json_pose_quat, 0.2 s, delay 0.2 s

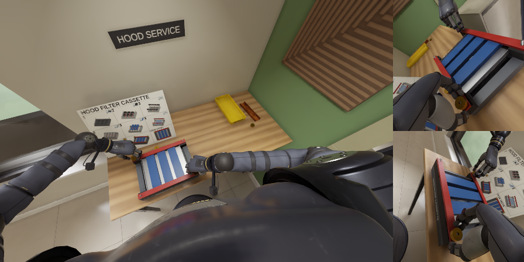R 278 -72 85, 0 -1 -100, 54 84 0, 31, tips 15 24 124, 24 70 125, 6 70 125, -10 41 62, -21 39 56. L 454 221 86, 0 1 -100, 14 99 1, 31, tips 15 -24 124, 24 -70 125, 6 -70 125, -10 -41 62, -22 -40 56. Base. Head -18 58. Camera 115 -21 747, 50 -16 -85, -31 -95 0
{"right": {"position": [0.278, -0.072, 0.085], "rotation": [0.003, 0.283, 0.959, -0.002], "gripper": 0.031, "thumb": [0.015, 0.024, 0.124], "index": [0.024, 0.070, 0.125], "middle": [0.006, 0.070, 0.125], "ring": [-0.010, 0.041, 0.062], "little": [-0.021, 0.039, 0.056]}, "left": {"position": [0.454, 0.221, 0.086], "rotation": [0.002, -0.068, -0.998, -0.004], "gripper": 0.031, "thumb": [0.015, -0.024, 0.124], "index": [0.024, -0.070, 0.125], "middle": [0.006, -0.070, 0.125], "ring": [-0.010, -0.041, 0.062], "little": [-0.022, -0.040, 0.056]}, "base": [0.000, 0.000, 0.000], "head": [-0.315, 1.013]}

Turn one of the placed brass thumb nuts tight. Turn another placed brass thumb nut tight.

{"right": {"position": [0.280, -0.073, 0.086], "rotation": [-0.001, -0.044, 0.999, -0.001], "ring": [-0.010, 0.040, 0.066], "little": [-0.021, 0.039, 0.059]}, "left": {"position": [0.453, 0.220, 0.085], "rotation": [0.000, 0.263, -0.965, -0.005], "gripper": 0.032, "thumb": [0.015, -0.023, 0.124], "index": [0.023, -0.071, 0.125], "ring": [-0.010, -0.040, 0.066], "little": [-0.022, -0.040, 0.058]}, "head": [-0.318, 1.011]}
